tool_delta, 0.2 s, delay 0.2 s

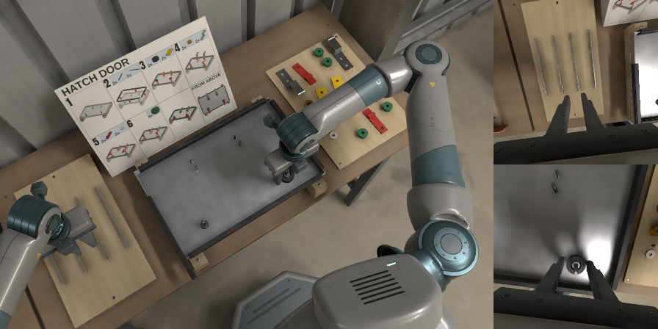R 109 1117 419, 0 100 0, 85 0 53, 53. L -385 1033 206, 0 100 0, 84 0 54, 26. Base. Camera 1169, 0 93 37, 100 0 0

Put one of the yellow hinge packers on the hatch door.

R510514445500500501500 B500500500
